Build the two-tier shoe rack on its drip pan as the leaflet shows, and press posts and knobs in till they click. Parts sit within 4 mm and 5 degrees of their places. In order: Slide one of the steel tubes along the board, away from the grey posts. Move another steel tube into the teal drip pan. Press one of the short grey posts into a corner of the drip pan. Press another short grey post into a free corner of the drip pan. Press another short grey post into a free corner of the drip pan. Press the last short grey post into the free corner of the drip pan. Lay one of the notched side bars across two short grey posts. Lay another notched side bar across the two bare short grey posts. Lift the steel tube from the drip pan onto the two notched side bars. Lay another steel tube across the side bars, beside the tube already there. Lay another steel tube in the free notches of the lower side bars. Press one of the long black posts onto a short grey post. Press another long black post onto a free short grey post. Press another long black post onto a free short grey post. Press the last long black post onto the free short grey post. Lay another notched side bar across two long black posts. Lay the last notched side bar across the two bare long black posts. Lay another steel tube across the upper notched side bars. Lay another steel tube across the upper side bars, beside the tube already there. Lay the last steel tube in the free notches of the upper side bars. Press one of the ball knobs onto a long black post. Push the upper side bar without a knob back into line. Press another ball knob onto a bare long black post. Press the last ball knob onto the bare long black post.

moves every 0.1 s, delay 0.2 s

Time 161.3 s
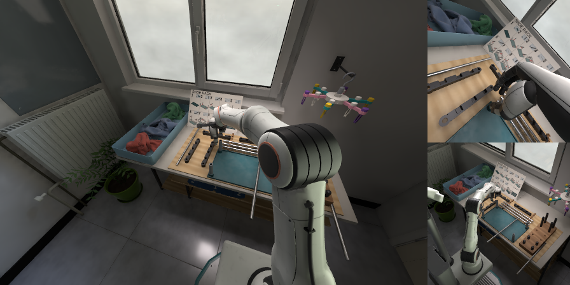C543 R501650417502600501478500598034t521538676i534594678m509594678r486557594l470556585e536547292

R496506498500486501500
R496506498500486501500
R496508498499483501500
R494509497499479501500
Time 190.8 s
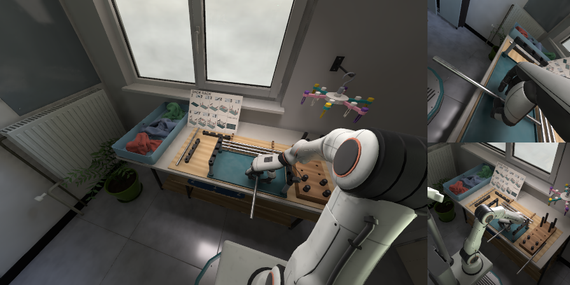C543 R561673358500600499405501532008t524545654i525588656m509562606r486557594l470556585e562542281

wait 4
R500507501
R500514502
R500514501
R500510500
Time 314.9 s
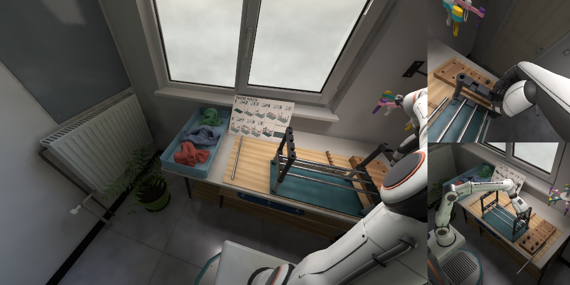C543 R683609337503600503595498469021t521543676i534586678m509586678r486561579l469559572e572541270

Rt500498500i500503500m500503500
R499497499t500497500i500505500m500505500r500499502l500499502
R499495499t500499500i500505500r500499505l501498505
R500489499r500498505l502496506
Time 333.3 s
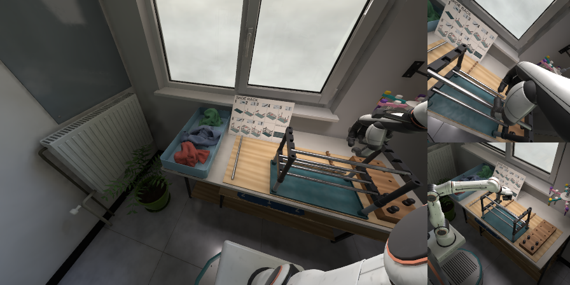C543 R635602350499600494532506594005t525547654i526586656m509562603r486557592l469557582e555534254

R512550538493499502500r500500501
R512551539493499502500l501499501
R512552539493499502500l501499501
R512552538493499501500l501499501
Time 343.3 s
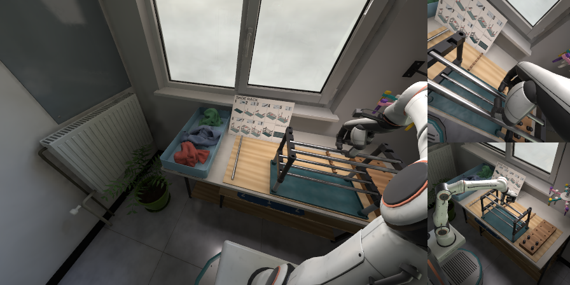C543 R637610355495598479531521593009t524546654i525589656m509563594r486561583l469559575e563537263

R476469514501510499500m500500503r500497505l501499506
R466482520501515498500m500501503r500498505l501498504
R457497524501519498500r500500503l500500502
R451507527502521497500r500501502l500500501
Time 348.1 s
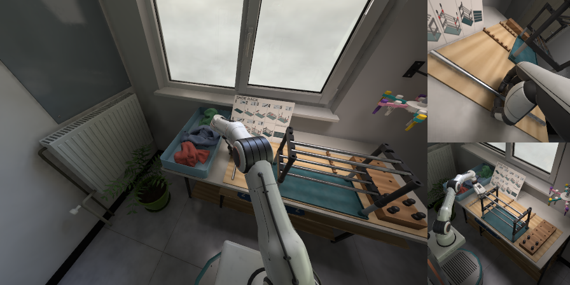C543 R541681412502600501596498473004t524549655i525587657m509562605r486557593l469556585e529580322

Rt500502500i501495500
Rt500503500i500495500
Rt500501499i500498499m500500499l501500499
Rt501506496i501493496m500500496r500501497l501500497
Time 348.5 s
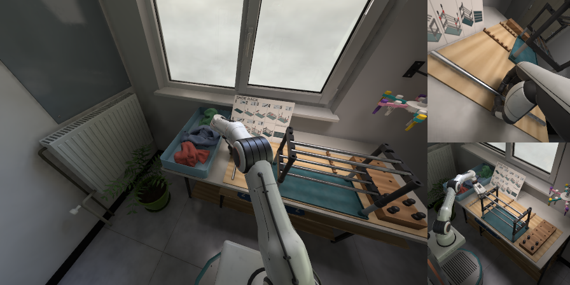C543 R541681413502600501596498473001t524550655i525584657m509562605r486557593l469556585e529580323

R499498499t502512493i503488493m500499495r500500496l501501496
R500494499t502512494i503488494m500500495r500500496l501501496
R501490499t501513494i502487494m500500495r500500496l501501496
R501488498m500500496r500500496l501501497
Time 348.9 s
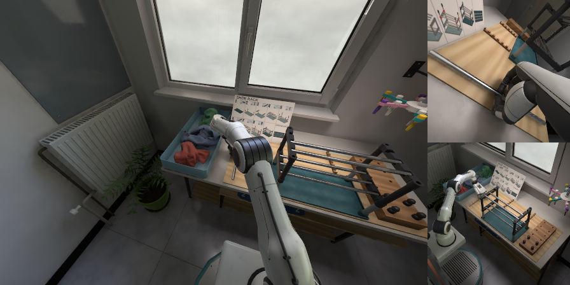C543 R541681412502600500596498473000t525552653i527582655m509561600r486557590l470556581e529580322

R501487498t502513494m500500496r500501496l500501497
R501487499m500500496r499501496l500500497
R500491500m500500496r499501496l500501497
R500497499m500501496r500501496l500501497
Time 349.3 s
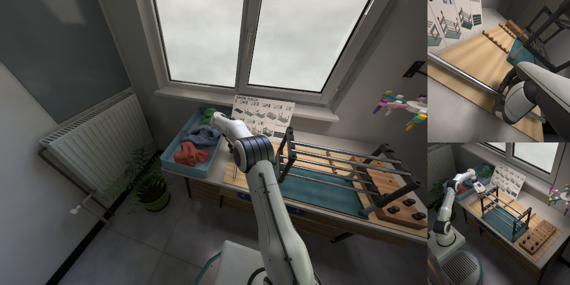C543 R541676412502600500596499473000t524552654i526582655m509562594r486558584l470558576e530578321

hold
Rm500502498r500502498l500501498
hold
hold
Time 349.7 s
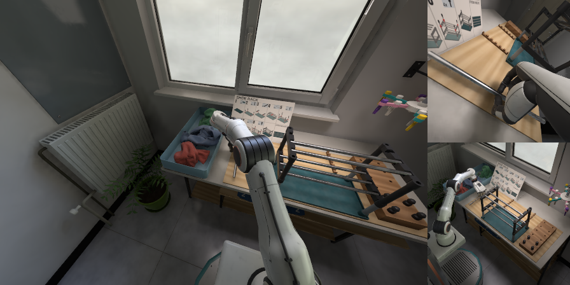C543 R541675412502600500596498473000t524552654i526582655m509563590r486560580l469559573e530578321

R501488499m500500499r499501499
R501475499
R501462499
R503455498
R506447497499498500500
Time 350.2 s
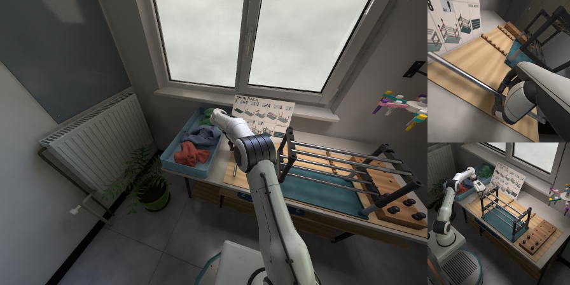C543 R541669412502600500596499473000t524552654i526582655m509564589r485561580l469559572e530574319

R509444495499496501500
R513442494499495501500
R518444492499493501500
R522446490499491501500
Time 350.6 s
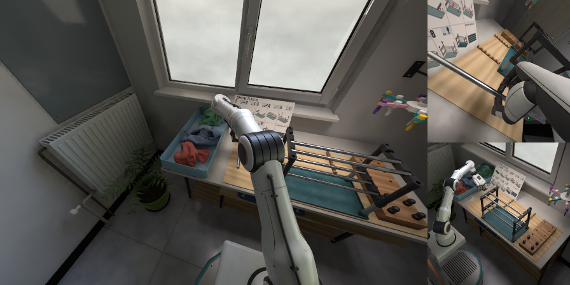C543 R544646411501600500597499477000t524552654i526582655m509564589r485561580l469559572e533565313

R526447488499489501500
R530450486499488501500
R533454485499486502500
R538457484499484502500
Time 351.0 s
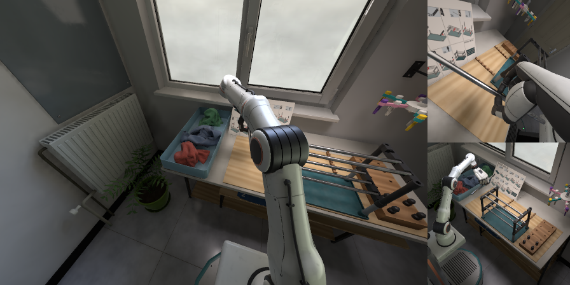C543 R554622407499600498600501491000t524552654i526582655m509564589r485561580l469559572e539554302

R542460482499483502500
R544464480499483502500
R546467480499482502500
R547469480499480502500
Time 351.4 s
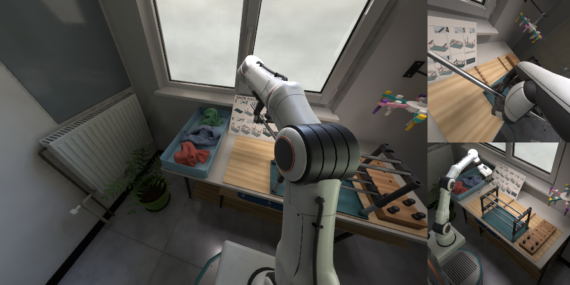C543 R570605400496600495599505516000t524552654i526582655m509564589r485561580l469559572e546544288

R548472479499480502500
R549473478500480502500
R549473479500480502500
R548472479499480502500
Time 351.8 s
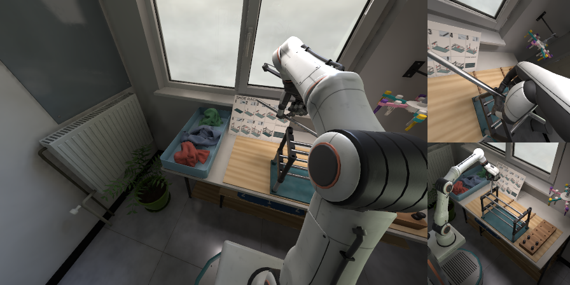C543 R591593391494599490589510545000t524552654i526582655m509564589r485561580l469559572e553539276

R549472479499480502500
R549473479499480502500
R549475479499480502500
R547481479499480502500
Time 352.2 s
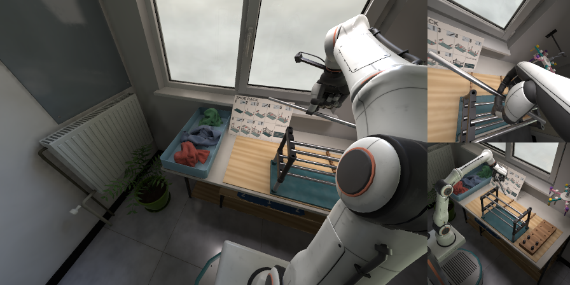C543 R612581382493599485571515569000t524552654i526582655m509564589r485561580l469559572e559539273

R545490479499481502500
R539502482499483502500
R532513485499486502500
R522528489499490501500
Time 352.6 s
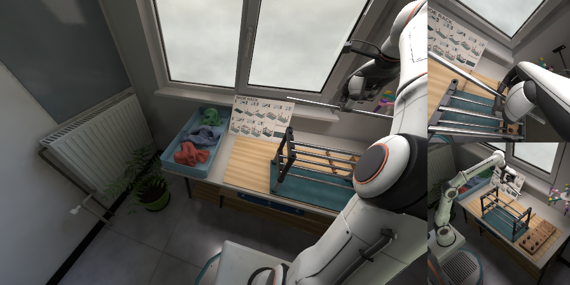C543 R632575374494598481547519586000t524552654i526582655m509564589r485561580l469559572e570542277

R516539492499493500500
R508547495500496500500
R503548497
R499541498
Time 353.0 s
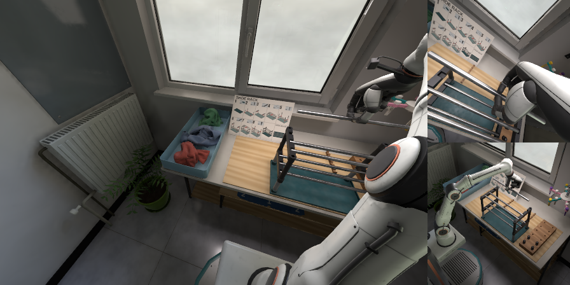C543 R642589370495598479533522592000t524552654i526582655m509564589r485561580l469559572e572542275

R498531499
R498521499
R499513499
R499506499
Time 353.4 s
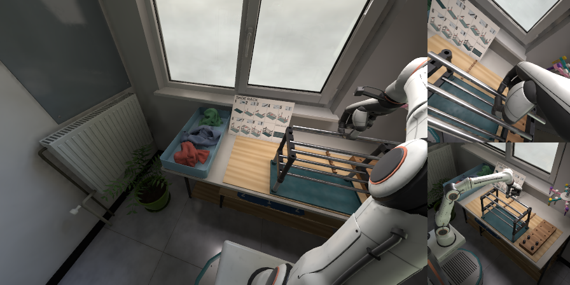C543 R642606369495598479532522592000t524552654i526582655m509564589r485561580l469559572e571541274

R499501499
hold
hold
hold
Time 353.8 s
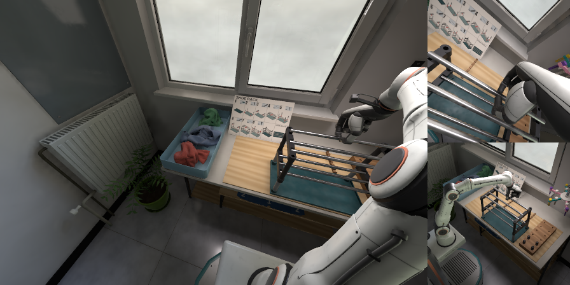C543 R642609369495598479532521592000t524552654i526582655m509564589r485561580l469559572e571541273

hold
hold
R499499499
R498499499
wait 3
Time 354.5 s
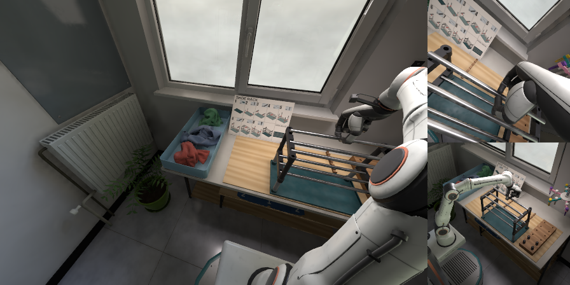C543 R642609369495598479532521592000t524552654i526582655m509564589r485561580l469559572e570541273

R500503498
R500507498
R500509498
R499508499
R499508499500501500500
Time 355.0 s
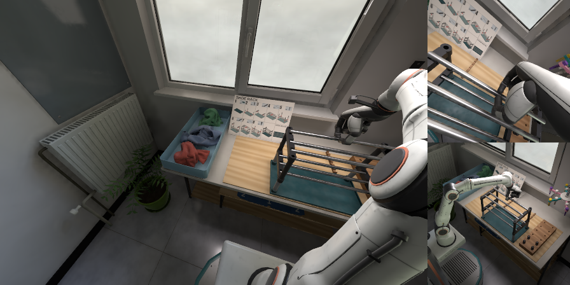C543 R642611369495598479532521592000t524552654i526582655m509564589r485561580l469559572e571541273

R499507499
hold
hold
hold
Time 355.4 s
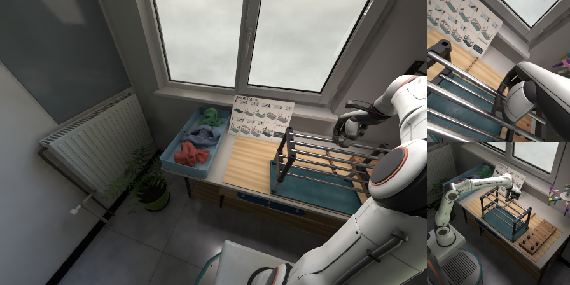C543 R642615369495598479533522592000t524552654i526582655m509564589r485561580l469559572e570541273

hold
hold
R500500499t502507497i501494498
Rt499500500i500499500
R499500499t500499500i500501500
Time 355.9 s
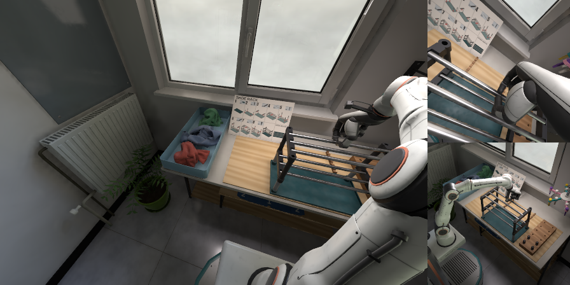C543 R642615369495598479533521592000t524551654i526582656m509564589r485561580l469559572e571541273

Rt500499500i500501500
Rt501498499i500502499
hold
R500498499t500498500i500502500
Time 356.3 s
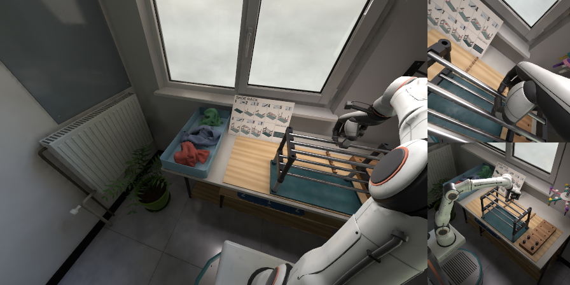C543 R642615369495598479533521592003t524549654i526584656m509564589r485561580l469559572e570541273

R500495499m500499503r500499502l500499502
R500486500m500499508r500499505l501497504
R499478500i500501501m500499508r500499505l502496506
R499475500m500500509r500498509l501498507
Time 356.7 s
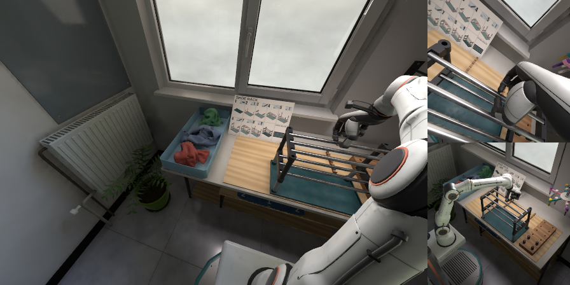C543 R642612369495598479533521592006t524547654i526586656m509563593r486559582l469558575e571541273

R500478499m500500508
R500487499m500500503r500499506l501499503
R500495499t500499500i499500500m500500503l501500503
Rm500500503r500500502
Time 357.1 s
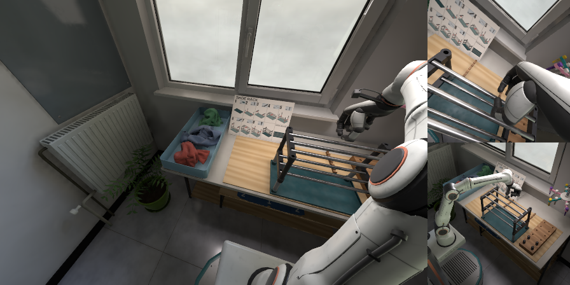C543 R642604370495598479533521592006t524547654i526587657m509562603r486557591l469555582e571541273

hold
Ri500501500r500500501l500500501
Rt500496506i499507508m499500506
Rt500480518i498524519m498507531
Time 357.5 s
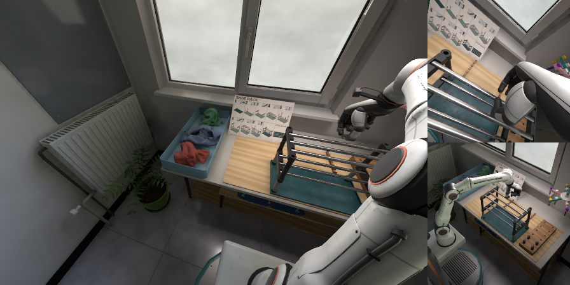C543 R642604370495598479533521592007t524546654i525587657m509562605r486557593l470555584e571541274

Rt500458522i501544520m498538561
Rt499453514i507548509m499572560
Rt498461502i506531500m500569534
Rt498480497i507511499m502546508
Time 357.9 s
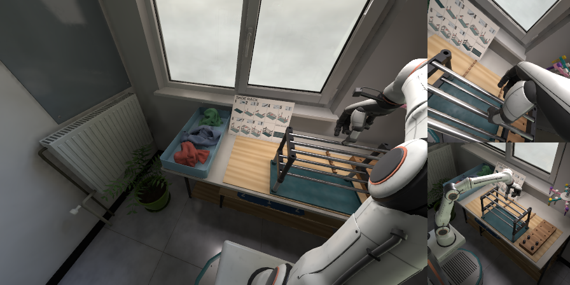C543 R642604370495598479533521592092t524504678i526635679m507601670r486557594l469555584e571541274

Ri505504499m502521500
hold
hold
hold
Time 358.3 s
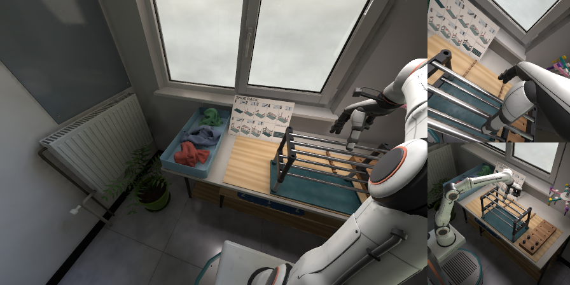C543 R642604370495598479533521592136t522485675i533644678m509649678r486557594l469555584e571541274

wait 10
R506498495500501500500t500508502i500502499m500497500
R515496491501502499500t500514502i500496499m500492500
R523495487502504499500t500517501i500493499m500488500
R528494484502505499500t499512500m500488500
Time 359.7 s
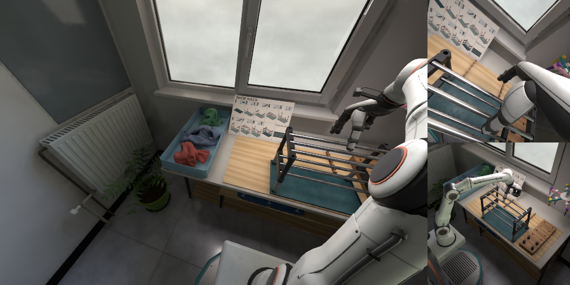C543 R644604368495598479534521592133t522489676i533641679m509647678r486557594l469555584e572542273

R531495483502506499500t499510499i500492499m500488500
R531495483502506499500t500512500i500489500m500488500
R531494482502505499500t500514500i500488500m500488500
R531494482502505498500t500512500i500488500m500488500
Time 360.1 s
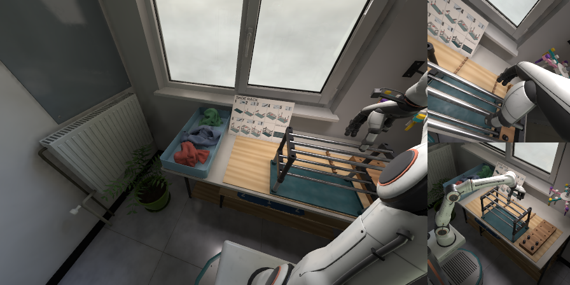C543 R656602363494598483541518589102t521507676i533631678m509631678r486557594l469555584e576543272

R531493482502506498500t500510500i500488500m500488500
R531494483501506498500t500509500i500488500m500488500
R531494483501505498500t500508500i500488500m500488500
R531494483502505498500t500508500i500488500m500488500
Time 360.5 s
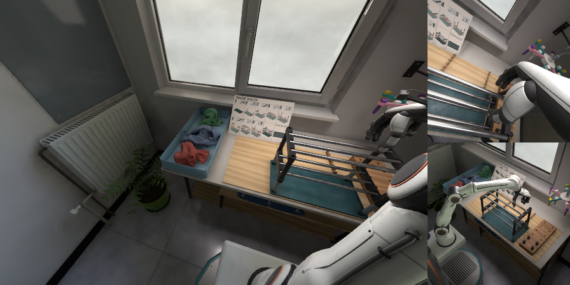C543 R670599355494599486549515586071t521522677i533614678m509615678r486557594l469555584e581545272

R531494482502506498500t500508500i500488500m500488500
R531494482502506498500t500509500i500495500m500490500
R530494483502505498500t500502500i500495500m500495500
R531494483502505498500t500503500i500496500m500497500
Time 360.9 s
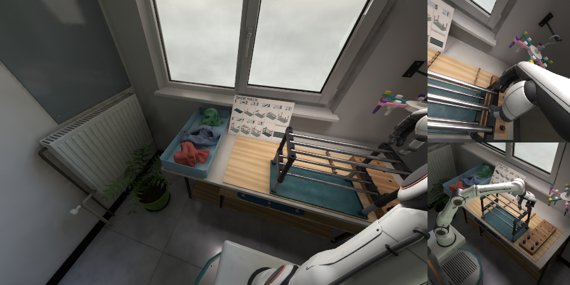C543 R684597348495599489556512582045t521533677i533599678m509599678r486557594l469555584e588548271

R531496483502506498500t500501500i500499500m500499500
R531498482502506498500t501510498i500496499m500495499r500500498l501500498
R531500482502505498500t500501500i500499500m501500500r500499500l501500500
R530502483502505498500t500506499i500495499m500497499r500500498l501500499
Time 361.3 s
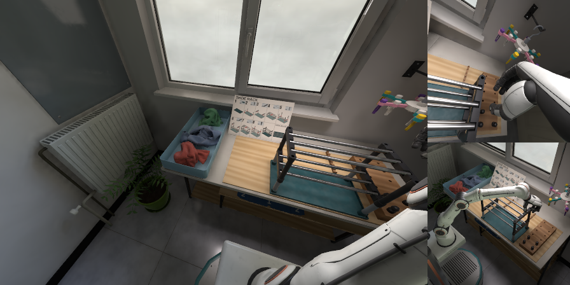C543 R699595342496600492563508577037t521537677i533596678m509594678r486557594l469555584e596553271

R529506484502506498500t499497501i500501500m500502500r500500501l500500501
R528510484502505498500
R527515484501505498500t500497501m500502501
R525519486501505499500
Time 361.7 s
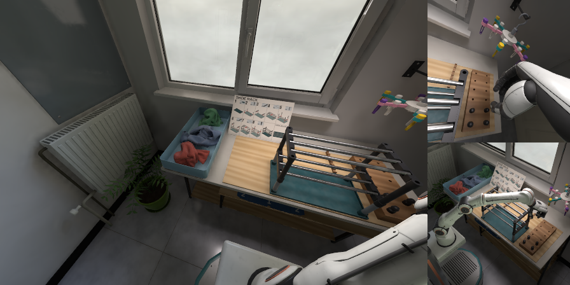C543 R712598335498600496569505572031t521540676i533593677m509593677r486557593l470555584e604559270

R521523488502504499500
R518527489501503498500
R513530492501503498500
R510531494
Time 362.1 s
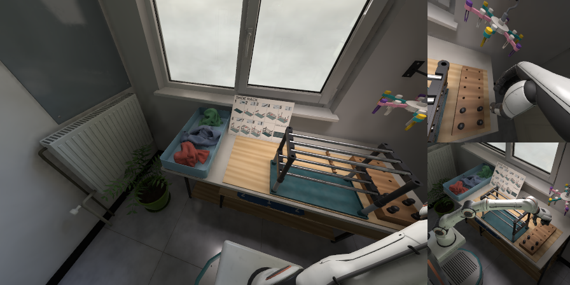C543 R723607329498600498574503567035t521538677i533594678m509594678r486557594l469555584e608563269

R507534495501501499500
R505534497500501499500
R502534498500501499500
R500534499
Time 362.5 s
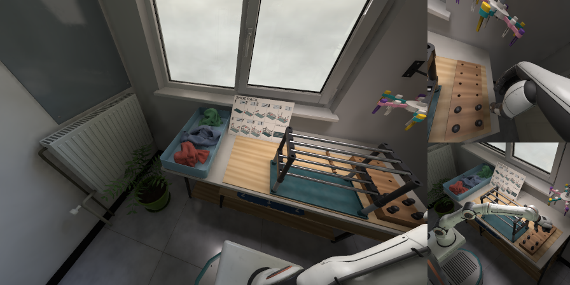C543 R728622327499600499575502566035t521538677i533594678m509594678r486557594l469555584e609564268

R499535499
R498535499
R498534499
R499533499
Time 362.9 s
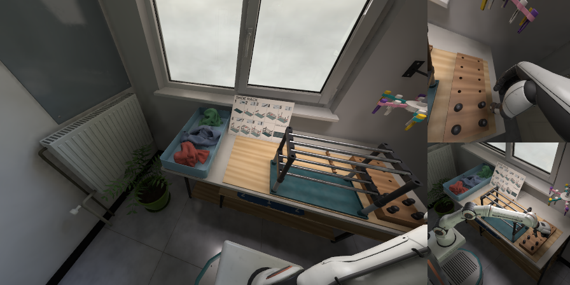C543 R729638327499600499576501565035t521538677i533594678m509594678r486557594l469555584e610564268

R499527499
R498520499
R498510500
R499503500
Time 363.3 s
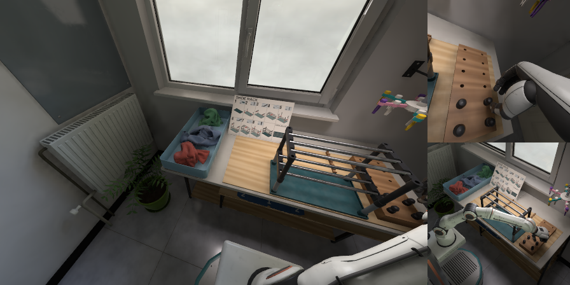C543 R728652326499600499576501566035t521538677i533594678m509594678r486557594l469555584e611566269

hold
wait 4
R498498500
hold
hold
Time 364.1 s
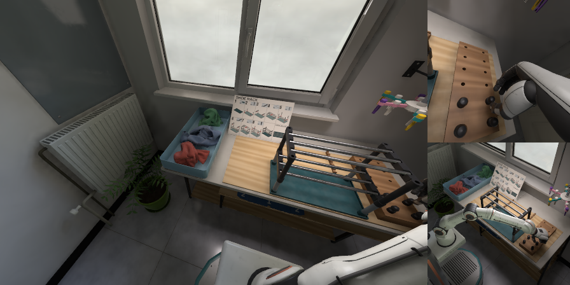C543 R728654327500600499576501566035t521538677i533594678m509594678r486557594l469555584e611566269

hold
R498505499
R497512499
R498517499
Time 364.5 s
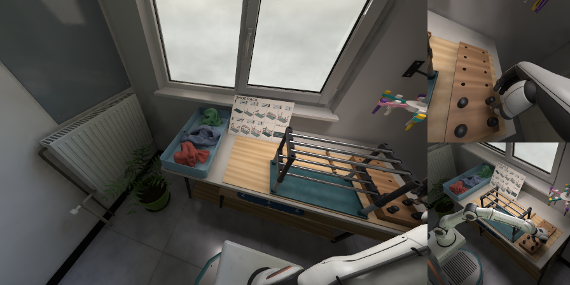C543 R728654327500600499575501566035t521538677i533594678m509594678r486557594l469555584e612566269

R499517500
R498514500
R499510499
R499505499
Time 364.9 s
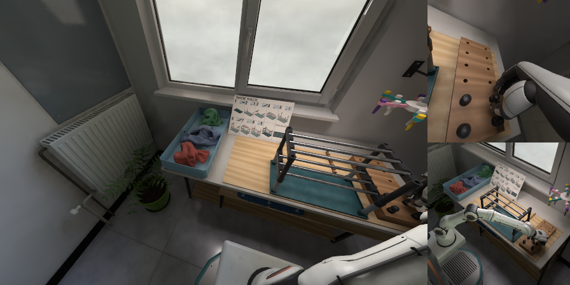C543 R728662327500600499575501566035t521538677i533594678m509594678r486557594l469555584e613568269

hold
hold
hold
hold
R499498500t500504500i500499501m500497500
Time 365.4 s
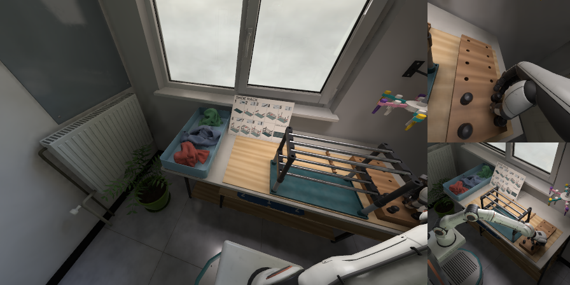C543 R728664327500600499575501566035t521538677i533594678m509594678r486557594l469555584e613568269

R500497500t500506500i500496501m500495500
R500497500t500506500i500495500m500495500
Rt500505500i500493500m500495500
Rt500505500i500493500m500495500
Rt500505500i500494500m500495500
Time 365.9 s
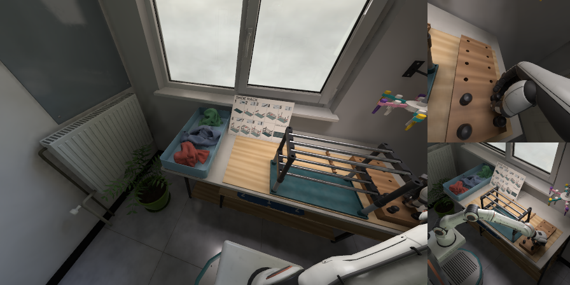C543 R728663327500600499575501566022t522545677i533589678m509588678r486557594l469555584e613569270

Rt500505500i500493500m500495500
Rt500502499i500497499m500499499
Rt500508497i499496498m500497498r500500498l501500499
R499496500t501516495i499494497m500494497r500500496l501501496
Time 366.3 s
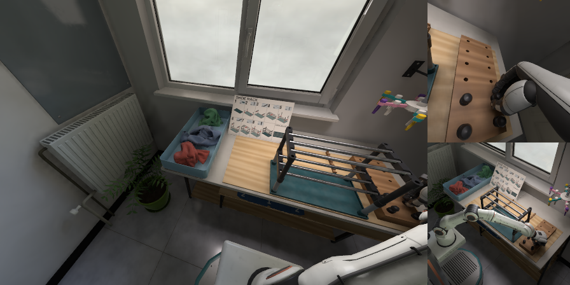C543 R728663327500600499575501566015t521547678i534583679m509584678r486557594l469555584e613568269

R499483500t502519494i498491497m499492497r500500496
R499468499t502517495r500500496l501501496
R495457498500501500500r500500496l501501497
R489454498500502500500r500501496l501501497
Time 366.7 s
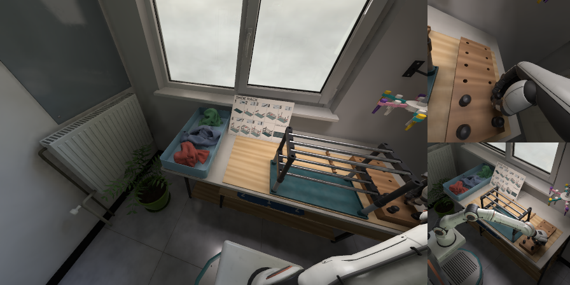C543 R728657327500600499575501566012t522550676i533583678m508584678r486557589l470556580e612567269

R478452497500504500500r500501496l500501497
R467453494500506500500
R459449493500507499500r500501496l500501497
R457448493500507499500
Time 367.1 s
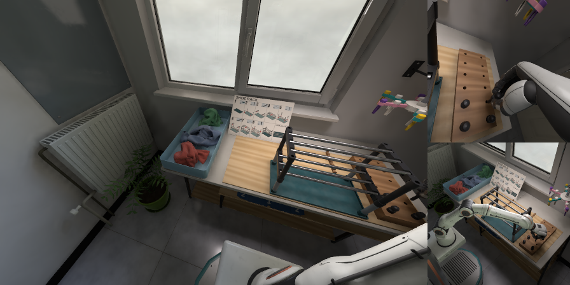C543 R720637325501600500579500561012t522550676i533583678m508584678r486558584l470558576e600555266

R457447493500508500500r499501497l500501497
R458448493500508500500
R458448493500507500500t501516495r499502498
R457448493500507501500
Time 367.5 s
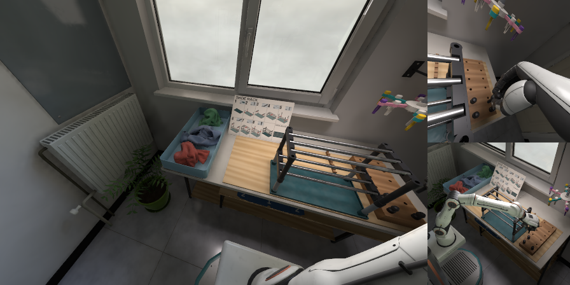C543 R702614322504600501586496550012t522550676i533583678m508584678r486559581l469559573e579541260

R457448493500507501500
R459451493499507500500
R465458495499506500500
R473470496499505501500
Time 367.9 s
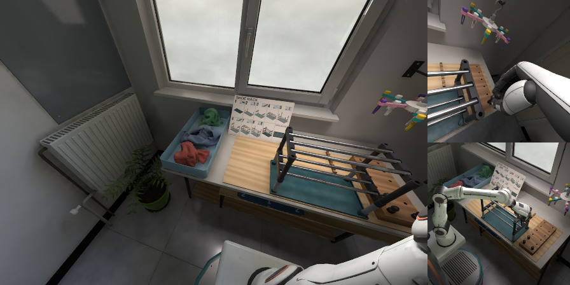C543 R685592319506600502591494540012t521550676i533583678m508584678r485560580l469559572e561535254

R483489497
R490505498500501501500
R496514499500501501500
R498515500
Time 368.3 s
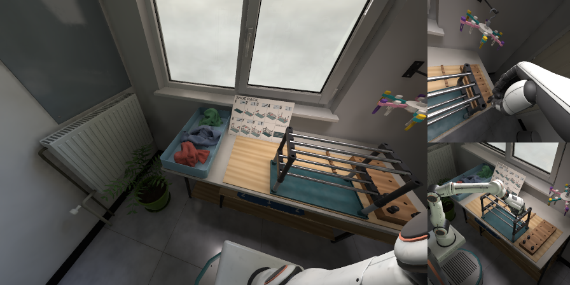C543 R676586318506600501593494536012t521550676i533583678m508584678r485560580l469559572e554534251

R500510500
hold
hold
R499499500
